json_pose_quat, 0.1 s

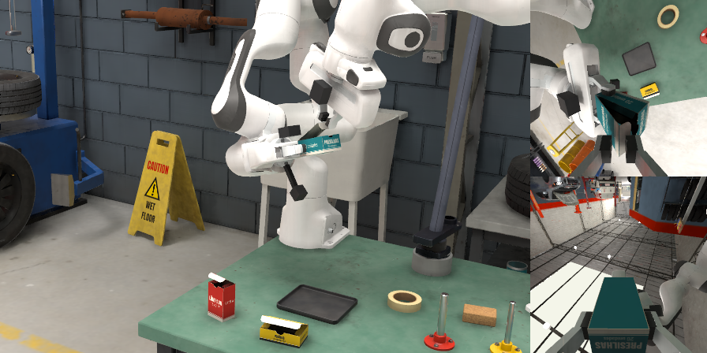R 424 -104 1178, 24 92 32, -97 25 0, 46. L 435 -61 1247, -9 -33 -94, 24 91 -34, 14. Camera 1604 707 1525, -75 -59 -28, -63 78 3
{"right": {"position": [0.424, -0.104, 1.178], "rotation": [0.643, -0.356, 0.461, 0.497], "gripper": 0.046}, "left": {"position": [0.435, -0.061, 1.247], "rotation": [0.022, -0.127, -0.976, 0.174], "gripper": 0.014}}

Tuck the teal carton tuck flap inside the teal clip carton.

{"right": {"gripper": 0.036}, "left": {"position": [0.436, -0.058, 1.237]}}
